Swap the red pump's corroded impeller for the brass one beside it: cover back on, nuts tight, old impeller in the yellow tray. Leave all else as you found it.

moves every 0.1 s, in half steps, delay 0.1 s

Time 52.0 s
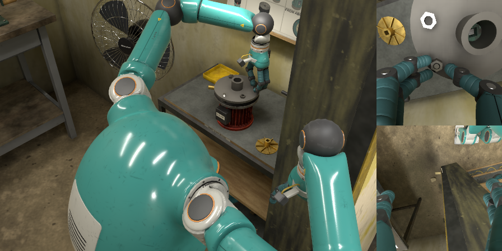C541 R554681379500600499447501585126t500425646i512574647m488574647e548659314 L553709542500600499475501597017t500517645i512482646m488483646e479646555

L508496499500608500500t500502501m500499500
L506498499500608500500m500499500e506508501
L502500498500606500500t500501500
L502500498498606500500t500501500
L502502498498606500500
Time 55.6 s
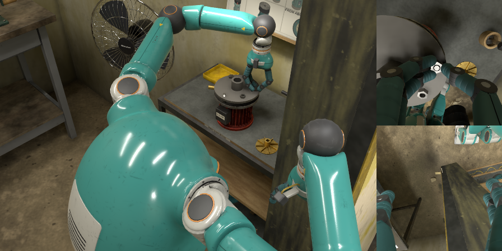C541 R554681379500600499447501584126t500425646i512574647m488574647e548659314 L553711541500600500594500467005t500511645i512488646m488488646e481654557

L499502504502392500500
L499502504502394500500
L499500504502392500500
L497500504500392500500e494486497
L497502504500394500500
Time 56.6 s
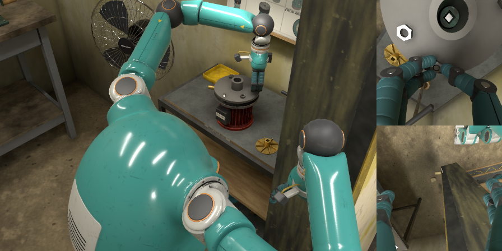C541 R554681379500600499447501585126t500425646i512574647m488574647e548659314 L552711542500600500489500599005t500510645i512488646m488488646e479648556

L498502500500392500500t500497499i500503499m500503499
L498502500500400500500t500501500i500499500m500499500
L498502500502438500500t500502500i500498500m500498500
L500502500500478500500t500503500i500497500m500497500
Lt500504500i500496500m500496500
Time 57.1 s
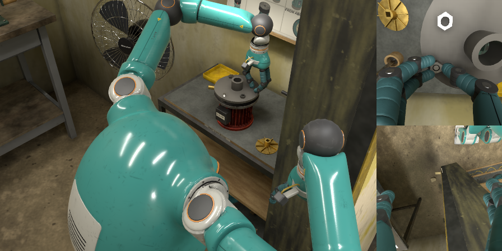C541 R554681379500600499447501584126t500425646i512574647m488574647e548659314 L552711542500600500428500570011t500513645i512485646m488485647e479646555

L502500502500500500500t500506500i500495500m500496500
Li500495500m500495500
L500498500500508500500i500496500m500497500
L502492500500548500500i500499500m500499500
L502488500500592500500i500502500m500501500
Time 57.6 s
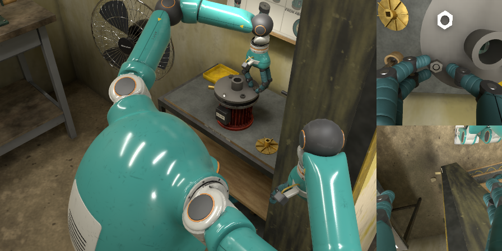C541 R554681379500600499447501584126t500425646i512574647m488574647e548659314 L552711542500600500439500580022t500519645i512479646m488481647e479646555

L506488499500614500500e506506501
L511490498500618500500e511502498
L509494497498616502500
L506500499498616502500
L504500499500618500500
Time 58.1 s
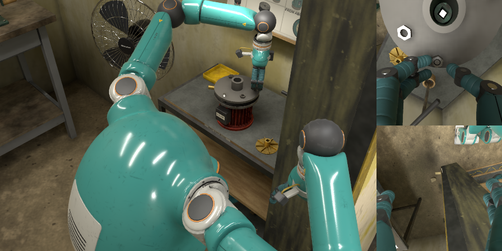C541 R554681379500600499447501584126t500425646i512574647m488574647e548659314 L554709542500600499542501591020t500519645i512482646m488482647e481649556

L502500498500616498500
L500500498498618500500
L501500496498618500500e502508502
L501500496500616500500
L501500496500616500500
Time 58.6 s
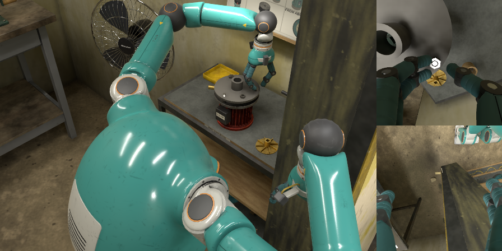C541 R554681379500600499447501584126t500425646i512574647m488574647e548658314 L554708541500600500600500504020t500519645i512482646m488482647e482652557

L499502496498616500500
L498500498498616500500e497508504
L498500498500618500500
L498500498500618500500
L496502497498616500500
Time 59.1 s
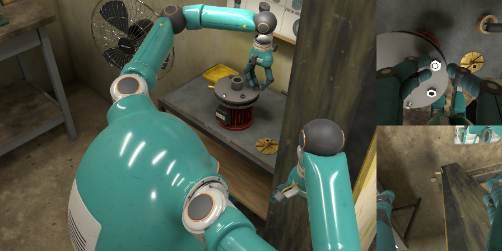C541 R554681379500600499447501585126t500425646i512574647m488574647e548659314 L554708540500600500549500413020t500519645i512482646m488482647e482655558

L496502499498616500500e497508504
L496500501500616500500
L496500501500618500500
L493504503498616500500
L491508503498616500500e491510506
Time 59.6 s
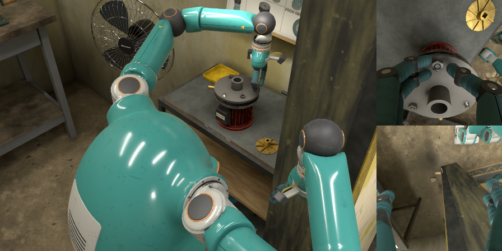C541 R554681379500600499447501584126t500425646i512574647m488574647e548658314 L553709541500600500445500417020t500519645i512482646m488482647e481659559

L493512505500618500500e493508505
L497512504500610500500t500497500i500504500m500504500e497510504
L500510502500568500500t500496500m500505500
L500504500500524500500t500496500i500505500m500505500
L500500500t500496500i500502500m500505500
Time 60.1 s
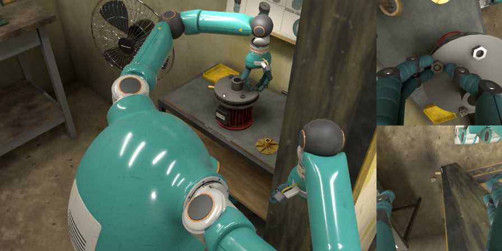C541 R554681379500600499447501585126t500425646i512574647m488574647e548659314 L552711541500600500403500476013t500516645i512485647m488486647e480661560

Lt500496500i500499500m500505500
Lt500496500m500501500
Lt500498499i500504499m500503499
Lt500493497i500509497m500507497
Lt500491495i500511496m500509496
Lt500491496i500508497
L500500500500492500500t500491496i500508498m500508497
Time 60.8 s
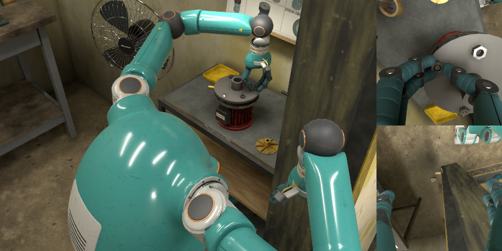C541 R554681379500600499447501584126t500425646i512574647m488574647e548659314 L552711541500600500403500476007t500512645i512487646m488489646e480661560

L500500498500452500500
L500500498500408500500
L503500496500388500500
L502500498500386500500t500490496i500508497m500508497e501486496
L502500498500384500500t500489495i500509496m500509496
